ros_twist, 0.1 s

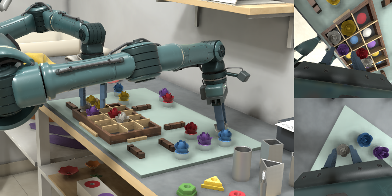R 665 -210 49, 15 -14 -98, -70 -71 0, 39. L 383 53 74, 0 0 -100, 71 -71 0, 52. Base. Camera -196 -1237 514, 49 82 -29, 86 -51 2

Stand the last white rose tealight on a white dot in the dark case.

right_twist: {linear: {x: -0.033, y: 0.052, z: 0.098}, angular: {x: 0.00, y: 0.00, z: 0.00}}
right_gripper: {position: 0.036}
left_twist: {linear: {x: 0.127, y: 0.143, z: 0.063}, angular: {x: 0.00, y: 0.00, z: 0.00}}
left_gripper: {position: 0.052}
cmd_vel: {linear: {x: 0.000, y: 0.000}, angular: {z: 0.00}}
